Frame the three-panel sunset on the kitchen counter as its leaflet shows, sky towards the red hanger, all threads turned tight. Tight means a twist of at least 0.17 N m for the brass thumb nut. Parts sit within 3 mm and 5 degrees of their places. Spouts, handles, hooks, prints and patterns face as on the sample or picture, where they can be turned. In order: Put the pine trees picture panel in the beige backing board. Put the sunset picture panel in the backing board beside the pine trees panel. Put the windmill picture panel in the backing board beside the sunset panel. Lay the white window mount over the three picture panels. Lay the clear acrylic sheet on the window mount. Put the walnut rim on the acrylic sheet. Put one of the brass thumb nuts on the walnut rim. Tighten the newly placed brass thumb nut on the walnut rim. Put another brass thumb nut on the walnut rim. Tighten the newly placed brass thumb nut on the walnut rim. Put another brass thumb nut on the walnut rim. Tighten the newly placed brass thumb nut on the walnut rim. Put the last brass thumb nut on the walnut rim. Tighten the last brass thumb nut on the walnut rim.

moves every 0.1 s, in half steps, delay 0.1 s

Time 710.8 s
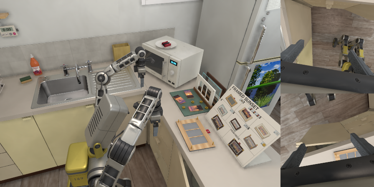C537 R508688420500600500486500599110e475656360 L493684522500600500515500401110e433663501

hold
R500496500 L500498500
R500490500e500490500 L500490500e500490500
R500480500e500476500 L500478500e500476500
R500468500e499464498 L500466500e498466501
R500458500e500460500 L500458500e500460500
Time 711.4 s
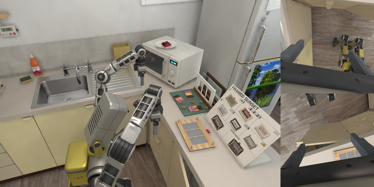C537 R508684420500600500486500599110e475653360 L493680522500600500515500401110e433660501

R500450500e502460504 L500452500e506456498
R500450500e500460504 L500450500e507456495
R500456500e501460502 L500454500e504458498
R500460500e500458500 L500458500e500460500
R500460500e500458500 L500460500e500460500
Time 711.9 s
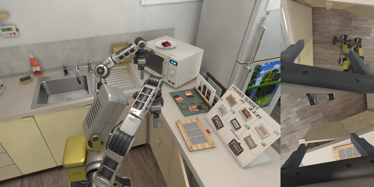C537 R508671420500600500486500599110e475642361 L493667522500600500514500401110e434649500

R500458500e500460500 L500458500e499458498
R500460500e500460500 L500460500e498460501
R500460500e500460500 L500460500e500460500
R500460500e500460500 L500462500e499460503
R500460500e500458500 L500460500e500460500
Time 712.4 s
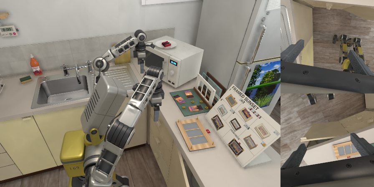C537 R508660420500600500486500599110e475631361 L493656522500600500514500401110e434638500

R500460500e500460500 L500458500e499458498
R500462500e500460500 L500460500e498460501
R500462500e500460500 L500462500e499462503
R500458500e500460500 L500460500e500460500
R500458500e500460500 L500458500e499458498
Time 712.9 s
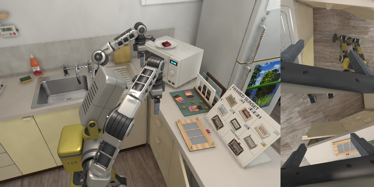C537 R508649420500600500486500599110e475620361 L493645522500600500515500401110e434627500

R500460500e500460500 L500460500e499460503
R500462500e500458500 L500460500e499460503
R500462500e499458498 L500462500e498460501
R500466500e501458497 L500466500e496460502
R500474500e500462496 L500476500e493466505
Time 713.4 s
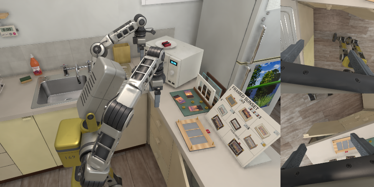C537 R508638420500600500486500599110e475609361 L493634522500600500515500401110e434615500

R500486500e500478496 L500488500e495482504
hold
hold
hold
hold
R504506494500502500460
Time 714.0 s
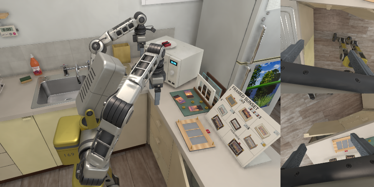C537 R508636420500600500486500599110e475604360 L493632522500600500515500401110e433611501

R508516483500504500500e512500477
R514528468500508500500e519502457
R521542454500514500500e520504446
R529556440500518500500e526510430
R535568429500520500500e530514417
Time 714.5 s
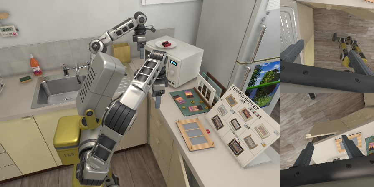C537 R511642413500600500492500600070e478604352 L493632522500600500515500401110e433611501

R538574421500522500500e534524413
R538578416500524500500e531530415
R538578416500524500500e532540417
R539578418500524500500
R539578418500524500500e523548427
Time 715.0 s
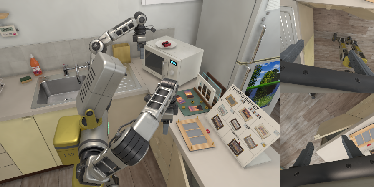C537 R521662392500600500513500599070e486611329 L493632522500600500515500401110e433611501

R538576416498524501500e520550430
R540578415498524501500e515552435
R541578417500524500500e514558435
R539578418500524500500e510564437
R539578418499524498500e507566440
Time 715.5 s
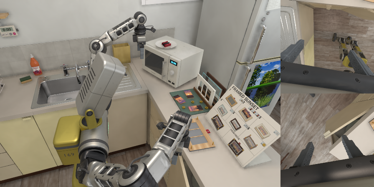C537 R531684369499600500535500594070e491626309 L493632522500600500514500401110e433611501

R538578416499522498500e503572442
R538578416500522500500e500570450
R539578418498524501500e498572455
R539578418497524499500
R539576418499524498500
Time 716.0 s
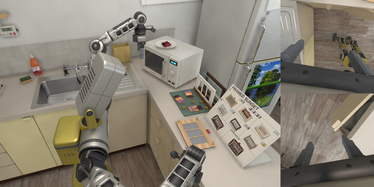C537 R541706347500600500555500584070e492645295 L493632522500600500514500401110e433611501

R537572423500522500500e492550475
R531562435500518500500
R524550448499514498500
R515532465499510498500
R510518478500506500500
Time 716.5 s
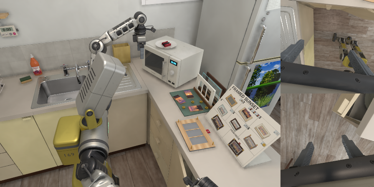C537 R550724327500600500570500572070e490657289 L493632522500600500515500401110e433611501

R505508491500504500500
hold
hold
hold
hold
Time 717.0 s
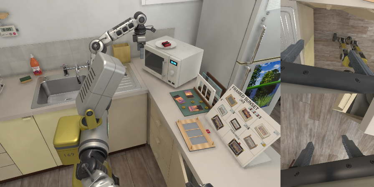C537 R551726325500600500572500569070e490658289 L493632522500600500515500401110e433611501

hold
B497500504
B486500515
B472499531
R494496502 L490498502 B458498546
B448497558
R498498501 L494498501 B442497564
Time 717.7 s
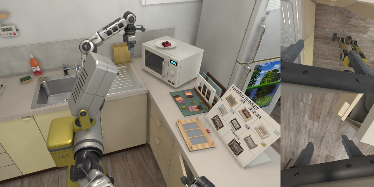C537 R547726334500600500566500575070e489658293 L473632525500600500523500403110e414611499

R500500500500498500500 B441497565
B445497562
B452497554
B462498542
B476499527
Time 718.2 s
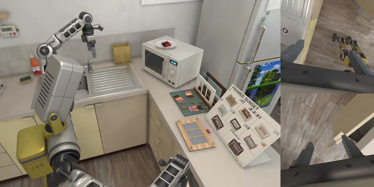C537 R529726356500600500546500589070e483658303 L412632525501600500545500411110e362611487

R504502498 L507502501 B491500512
R504502498500502500500 L510502502 B504500505
B514500507
B522500513
B530501520
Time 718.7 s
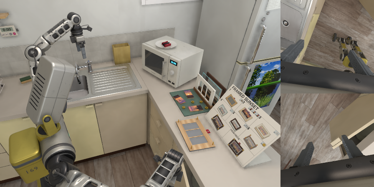C537 R528726362500600500541500591070e484658307 L401632524500600500550500413110e353611483

R502500504 B538501526
B545501531
B551502535
B557502538
L499502503 B562502541
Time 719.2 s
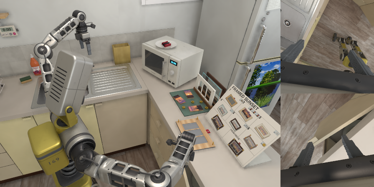C537 R548726389500600500532500595070e510658329 L405632537500600500559500419110e361611491

R501502502 B565503544
B568503546
B569503547
L498500501 B570503547
B569503547
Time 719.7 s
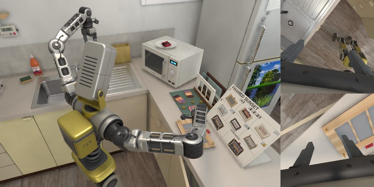C537 R574726437500600500515500599070e547658372 L409632559500600500571500430110e374611507

B567503545
B563503543
B559502540
L499500498 B554502537
B548502532
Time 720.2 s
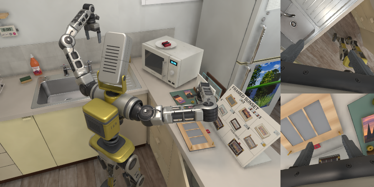C537 R592726489500600500499500600070e577658420 L409632582500600500582500443110e383611524

B541501528
R499498498 B533500523
B525500517
R500498496 L501498497 B517500511
B508500505
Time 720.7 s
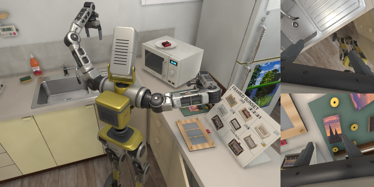C537 R599726521500600500489500599070e590658451 L407632595500600500587500451110e387611534

hold
hold
R500506500
R501518502
R501528502
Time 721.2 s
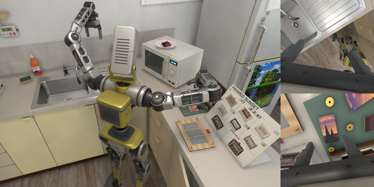C537 R599726523500600500488500599070e591658453 L407632596500600500588500452110e387611535

R501536502
R501540502
R502538504
R502530504500498500500
R500520500
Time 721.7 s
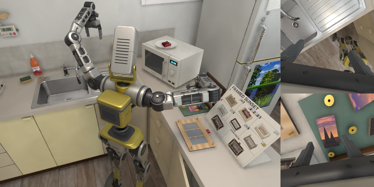C537 R600736524500600500488500599070e592661455 L407632596500600500588500452110e388611535

R500510500
hold
hold
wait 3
R501498502
hold
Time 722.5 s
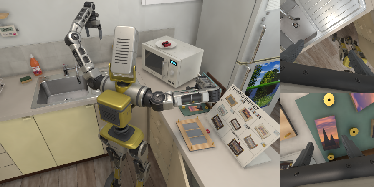C537 R600739524500600500487500599070e592662456 L407632596500600500588500452110e388611536

R499500503
hold
hold
R502508499
R503518501
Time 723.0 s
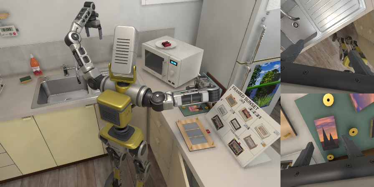C537 R600739525500600500487500599070e592662456 L407632596500600500588500452110e388611536

R501532502e502518504
R501542502e502526510
R503542501e501518506
R501532502
R501522502
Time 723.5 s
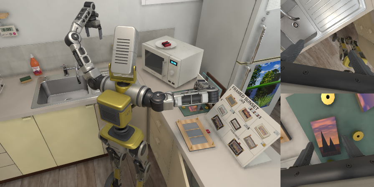C537 R600748525500600500487500599070e592666458 L407632596500600500588500452110e388611536

R500514500
hold
hold
R500500500500502500460
R500500500500502500460
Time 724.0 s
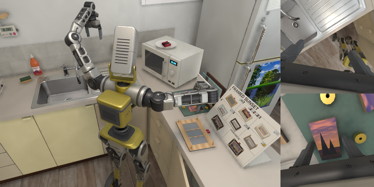C537 R600750525500600500487500599070e592667459 L407632596500600500588500452110e388611536

R500500500500500500460
R500500500500500500490
R500500500500500500490
R500500500500500500490
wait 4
R500496500
R500488500
R497478499500504500500
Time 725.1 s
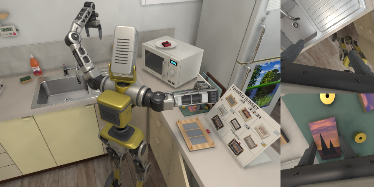C537 R600750525500600500488500599055e592667459 L407632596500600500588500452110e388611536

R497468497500510500500
R492456492500522500500
R486446487500536500500
R481444480500550500500
R477448477500564500500
